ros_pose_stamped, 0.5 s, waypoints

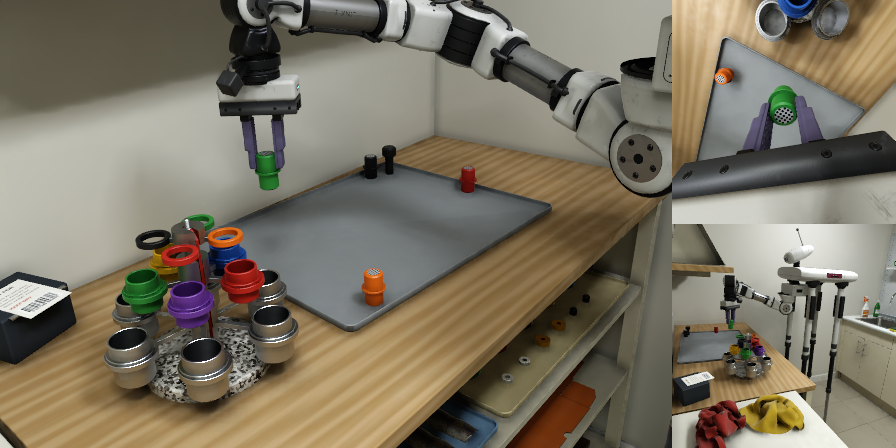R 713 267 241, -1 0 -100, 80 60 -1, 28. Base. Camera 9 853 541, 63 -65 -41, -73 -68 -5
pose: {position: {x: 0.7132, y: 0.2668, z: 0.2405}, orientation: {x: -0.447, y: -0.894, z: 0.002, w: 0.002}}
gripper: {position: 0.0284}
base: {forward: 0.0000, left: 0.0000, turn_left: 0.000}

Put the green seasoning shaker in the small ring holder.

pose: {position: {x: 0.7007, y: 0.3728, z: 0.2676}, orientation: {x: -0.447, y: -0.895, z: -0.002, w: 0.003}}
gripper: {position: 0.0173}
base: {forward: -0.0002, left: 0.0006, turn_left: 0.000}
